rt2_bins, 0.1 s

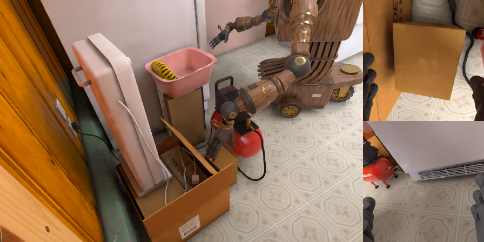R 535 -356 300, 33 91 -24, 83 -40 -39, 126, tips 0 -75 145, 23 74 147, 0 74 147, -23 74 147. L 398 766 246, 12 12 -99, -69 -70 -17, 126, tips 0 73 145, 23 -71 147, 0 -71 147, -23 -71 147. Camera 323 1490 1099, 25 -71 -66, -97 -23 -13

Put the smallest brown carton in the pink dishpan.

0 128 128 128 128 128 128 0 128 128 128 128 128 128 128 128 128 128 128 128 129 129 120 128 128 128 0 128 128 128 128 128 128 128 128 128 128 128 128
